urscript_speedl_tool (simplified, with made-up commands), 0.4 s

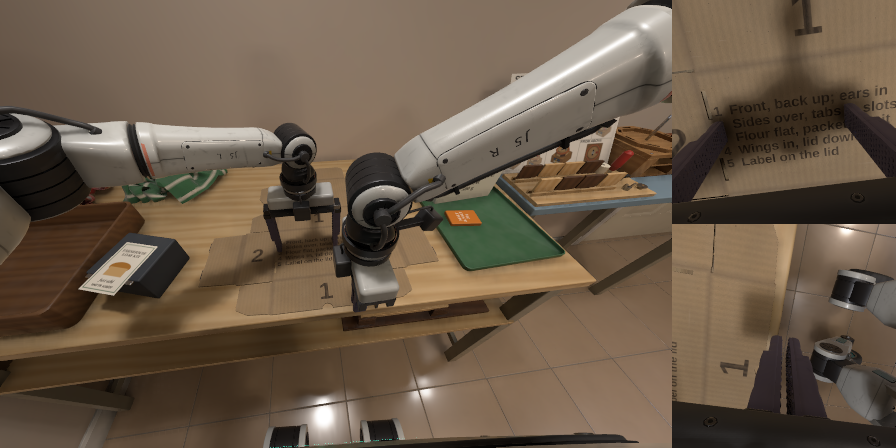R 43 401 185, 0 100 0, 15 0 -99, 6. L -72 440 358, 0 100 0, 99 0 14, 128. Base. Head -3 46. Camera 460, 0 72 69, 100 0 0

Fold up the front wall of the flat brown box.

right: speedl(in_tool([-0.011, 0.007, 0.009, 0.00, 0.00, 0.04]), a=5)
right: rq_move(255)
left: speedl(in_tool([0.001, 0.001, 0.013, 0.00, 0.00, 0.00]), a=5)
left: rq_move(0)
set_base([0.000, 0.000, 0.000])
set_head([0.00, 0.00])
